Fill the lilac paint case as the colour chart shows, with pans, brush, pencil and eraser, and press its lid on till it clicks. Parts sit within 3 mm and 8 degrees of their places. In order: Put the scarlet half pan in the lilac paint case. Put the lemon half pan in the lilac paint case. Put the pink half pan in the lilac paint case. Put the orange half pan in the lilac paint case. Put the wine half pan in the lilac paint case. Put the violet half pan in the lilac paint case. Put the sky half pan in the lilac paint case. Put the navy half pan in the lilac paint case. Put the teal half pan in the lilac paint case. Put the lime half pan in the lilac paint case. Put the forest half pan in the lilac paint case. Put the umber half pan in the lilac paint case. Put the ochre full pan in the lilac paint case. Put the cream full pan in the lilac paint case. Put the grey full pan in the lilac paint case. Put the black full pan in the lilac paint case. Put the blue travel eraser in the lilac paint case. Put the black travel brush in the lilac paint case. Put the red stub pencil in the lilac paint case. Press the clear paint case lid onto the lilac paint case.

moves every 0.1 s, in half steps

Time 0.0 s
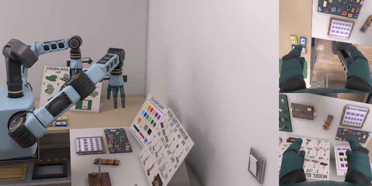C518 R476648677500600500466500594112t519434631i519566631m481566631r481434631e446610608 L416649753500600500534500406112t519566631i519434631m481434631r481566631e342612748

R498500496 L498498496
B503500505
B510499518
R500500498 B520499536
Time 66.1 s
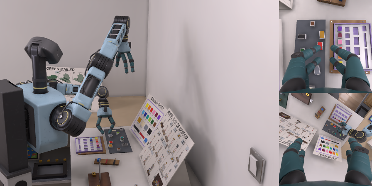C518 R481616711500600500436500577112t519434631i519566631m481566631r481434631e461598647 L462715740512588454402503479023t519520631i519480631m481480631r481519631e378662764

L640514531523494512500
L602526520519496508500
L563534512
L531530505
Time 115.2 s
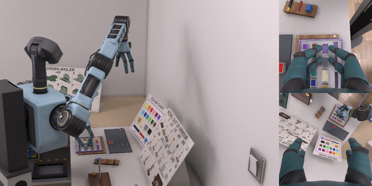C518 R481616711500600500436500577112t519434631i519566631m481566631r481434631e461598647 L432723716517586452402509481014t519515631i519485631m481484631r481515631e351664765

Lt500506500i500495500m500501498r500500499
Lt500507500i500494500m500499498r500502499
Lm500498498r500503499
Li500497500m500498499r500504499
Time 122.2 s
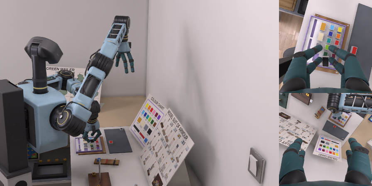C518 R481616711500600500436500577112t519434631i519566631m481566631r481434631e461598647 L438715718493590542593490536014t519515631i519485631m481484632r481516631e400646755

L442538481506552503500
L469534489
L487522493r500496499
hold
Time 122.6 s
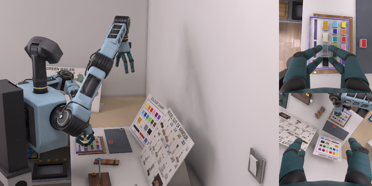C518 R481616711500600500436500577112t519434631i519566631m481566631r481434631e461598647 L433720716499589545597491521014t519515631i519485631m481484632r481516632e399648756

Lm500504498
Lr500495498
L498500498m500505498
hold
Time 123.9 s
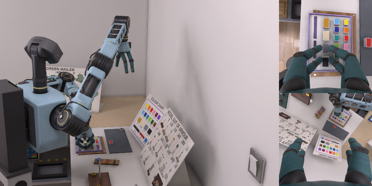C518 R481616711500600500436500577112t519434631i519566631m481566631r481434631e461598647 L432723716499589545597491521014t519515631i519485631m481485631r481516631e399650755

hold
Lm500506499
Lr500493498
hold
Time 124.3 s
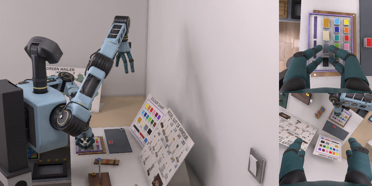C518 R481616711500600500436500577112t519434631i519566631m481566631r481434631e461598647 L432723716498589545597491521014t519515631i519485631m481485631r481516632e399650755

L498500498
L496500496r500492498
L497500494r500492497
hold
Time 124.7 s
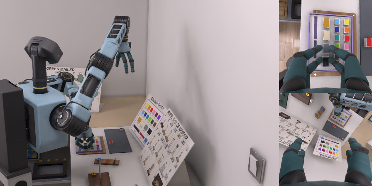C518 R481616711500600500436500577112t519434631i519566631m481566631r481434631e461598647 L432723716499590545597491521014t519515631i519485631m481485631r481516632e399650755

Lm500505499
L498500496t500506500i500494500m500499499r500498497
Lt500507500m500497499r500499497
Lm500496499r500500498
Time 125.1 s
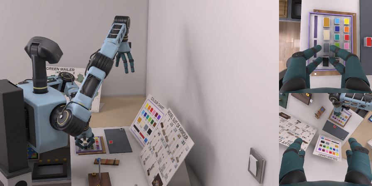C518 R481616711500600500436500577112t519434631i519566631m481566631r481434631e461598647 L432723716499589545597491521022t519519631i519481631m481484631r481517630e400650755

Li500497500m500496499r500501499
L498498498m500496500
L500486498498500500500m500496500r500503501
L500474500494500501500m500498501r500504502
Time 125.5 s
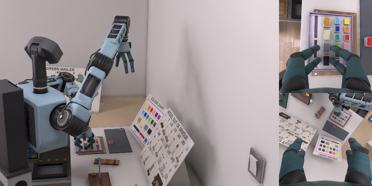C518 R481616711500600500436500577112t519434631i519566631m481566631r481434631e461598647 L432723716499590544597491521027t519522631i519478631m481480630r481518629e400650755

L500460502480500504500
L500452504468502505500
L501456506462502506500
L501464506468500505500
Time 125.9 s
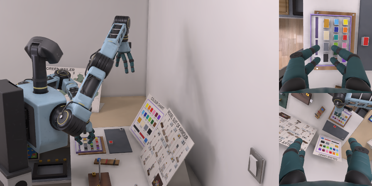C518 R481616711500600500436500577112t519434631i519566631m481566631r481434631e461598647 L432717716497594533598496521027t519522631i519478631m481479631r481521631e393647759

L500478504478500504500
L500488500
hold
hold
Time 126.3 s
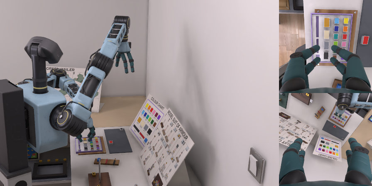C518 R481616711500600500436500577112t519434631i519566631m481566631r481434631e461598647 L432714716495597523598500521027t519522631i519478631m481479631r481521631e388646761

hold
R495512492500496500500t500506500i500494500m500494500r500506500 L496478504500498500500
R491524485500494500500t500512500i500488500m500488500r500512500 L492458517498496500500
R486542477500488502500t500512500 L475440557496486498500
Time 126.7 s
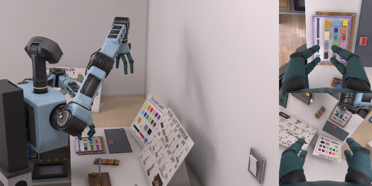C518 R480618711500600499435500576099t519443631i519558632m481558632r481442632e462597645 L432711718495597523598500522027t519522631i519478631m481479631r481521631e387645762

R479554470500484502500t500511500i500489500m500489500r500511500 L457436598492476497500
R472572462498478502500t500511500i500489500m500489500r500511500 L441444638490468497500
R468586457498474502500t500511500i500489500m500489500r500511500 L431452661488462497500
R463598451496472502500t500511500i500489500m500489500r500511500 L426460672489460495500
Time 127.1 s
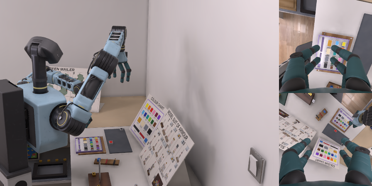C518 R476629705500600499427500568073t519457631i519546632m481546632r481454632e467592633 L424702738494599516593500538027t519522631i519478631m481479631r481521631e365643767

R465604447496470504500t500511500i500489500m500489500r500511500 L424464674489458495500
R462608443496470504500t500511500i500489500m500489500r500511500 L422466674489458495500
R464608443496468504500t500512500i500489500m500489500r500511500 L422466674489458495500
R463608445496468504500t500512500i500489500m500489500r500511500 L422466674489458493500
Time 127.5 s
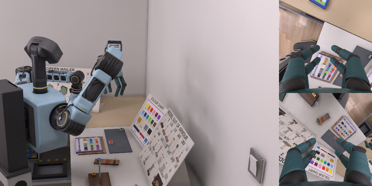C518 R471646698498600497417500555046t519471632i519533632m481533632r481467632e472592623 L412697764494600508582500557027t519522631i519478631m481479631r481521631e341645765

R463610445494468505500t500513499i500488499m500488499r500512499 L422464674491458493500
R465610447494468505500t500506499i500487499m500487499r500513499e524514476 L424464672493458491500
R465610447494468503500t500505500i500494500m500494500r500506500 L427466664493460493500
R465610447496468502500i500495500m500495500r500505500 L439472636495466492500e489496493
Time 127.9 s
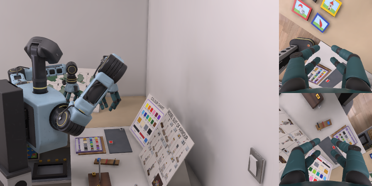C518 R465663690498600494408500540025t519480631i519522631m481522631r481478631e476594619 L401692790498600501568501573027t519522631i519478631m481479631r481521631e332646761

R465610445496468502500t500503499i500496499m500496499r500504499 L452478603497474494500e500494500
R465610447496468502500t500508497i500487496m500487496r500513496 L470486561e502492500
R465608447494468503500t500499500i500499500m500499500r500501500
R465610449494470503500t500498501
